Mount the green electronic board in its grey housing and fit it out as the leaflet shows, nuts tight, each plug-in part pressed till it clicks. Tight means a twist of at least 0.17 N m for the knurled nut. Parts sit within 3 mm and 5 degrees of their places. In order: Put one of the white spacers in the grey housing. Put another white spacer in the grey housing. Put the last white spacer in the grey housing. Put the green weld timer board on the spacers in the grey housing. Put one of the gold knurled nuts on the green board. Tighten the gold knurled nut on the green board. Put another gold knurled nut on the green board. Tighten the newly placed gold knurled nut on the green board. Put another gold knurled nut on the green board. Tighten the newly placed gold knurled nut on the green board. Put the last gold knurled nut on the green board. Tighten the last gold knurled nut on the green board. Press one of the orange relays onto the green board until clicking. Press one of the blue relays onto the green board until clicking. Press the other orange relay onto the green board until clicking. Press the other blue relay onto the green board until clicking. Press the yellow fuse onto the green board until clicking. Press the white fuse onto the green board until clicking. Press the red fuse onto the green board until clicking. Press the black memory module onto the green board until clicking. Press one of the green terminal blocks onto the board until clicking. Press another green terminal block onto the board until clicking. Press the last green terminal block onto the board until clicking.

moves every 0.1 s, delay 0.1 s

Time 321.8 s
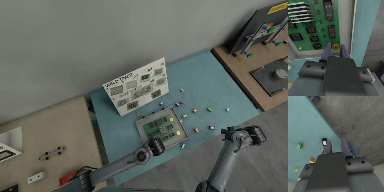C568 R629697259500600500496500400032e569650197 L516707246500600500522500402031e433651209

L500500500500446500500
L500500501500446500500
L500500500500447500500e506500513
L500500500500447500500
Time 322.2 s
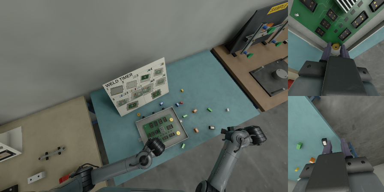C568 R629697259500600500496500400032e569650197 L516707246500600500587500451031e434651213

L500500500500446500500
L500500500500446500500
L500500500500446500500
L500500500500447500500
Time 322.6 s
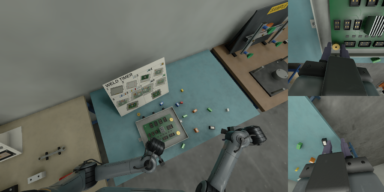C568 R629697259500600500496500400032e569650197 L516707246500600500595499531031e437651218

L500500500499447500500e507499509
L500499500499446500500e504500505
L500500500500446500500e500500502
L500500500500446500500e500500501
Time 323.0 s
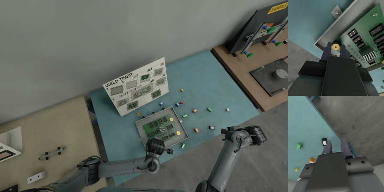C568 R629697259500600500496500400032e569650197 L516707246500600500541500591031e440650221

L500500500500446500500e500500500
L500500500500446500500e500499499
L500501500500446500500e501499500
L500501500500458500500
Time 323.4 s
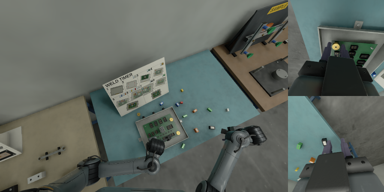C568 R629697259500600500496500400032e569650197 L516707246500600500470500596031e440650221

L500501500500481500500
L500500501500496500500
hold
hold
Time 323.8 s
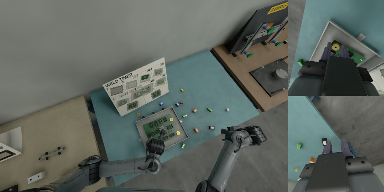C568 R629697259500600500496500400032e569650197 L516707246500600500429500571031e440650221

L500500500500500500482
hold
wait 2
L500500500
hold
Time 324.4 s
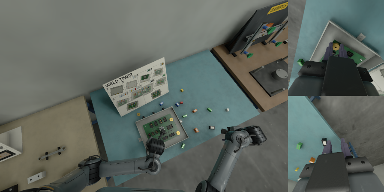C568 R629697259500600500496500400032e569650197 L516707246500600500429500571022e440650222

L500500500500512500500
L500500500500533500500
L500500500500547500500
L500500500500551500500
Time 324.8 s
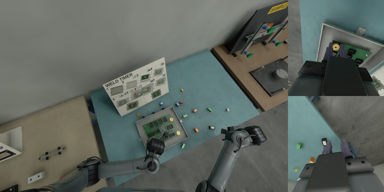C568 R629697259500600500496500400032e569650197 L516707246500600500456500590022e439650220

L500500500500551500500
L500500500500551500500
L500500500500551500500
L500500500501552500500
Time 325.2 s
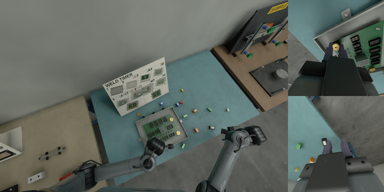C568 R629697259500600500496500400032e569650197 L516707246500600500533500594022e436651216

L500500500501552500500
L500500500500551500500
L500500500500551500500
L500500499500551500500
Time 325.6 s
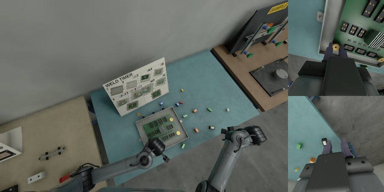C568 R629697259500600500496500400032e569650197 L516708246500600500591500543022e434651212

L500500499500551500500
L500500499500551500500
L500500499500551500500
L500500500500551500500
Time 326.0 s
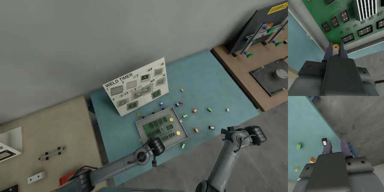C568 R629697259500600500496500400032e569650197 L516708246500600500594500466022e433651209

L500500500500551500500
L500500500500551500500
L500500500500551501500
L500500500500551501500
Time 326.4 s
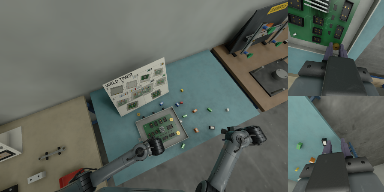C568 R629697259500600500496500400032e569650197 L516708246500600500542500409022e434651207

L500500500500551500500
L500500500500551500500
L500500500500551500500
L500500500500551500500
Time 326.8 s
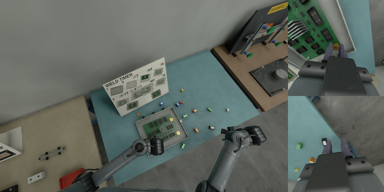C568 R629697259500600500496500400032e569650197 L516708246500600500465500406022e437651206

L500500500500551500500
L500500500500551500500
L500500500500551500500
L500500500500551500500e516499500
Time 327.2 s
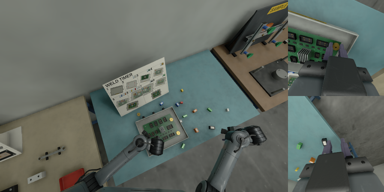C568 R629697259500600500496500400032e569650197 L516708246500600500409500459022e442651206

L500500500500552500500
L500500500500551500500e505500500
L500500500500551500500e498500501
L500500500500551500500e499500501
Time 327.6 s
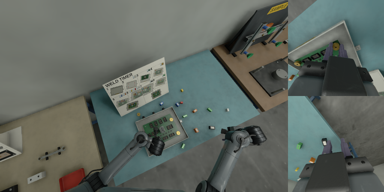C568 R629697259500600500496500400032e569650197 L516708246500600500407500537022e447650205

L500500500500547500500e500500500
L500500500500540500500
L500500500500532500500e500500500
L500500500500526500500
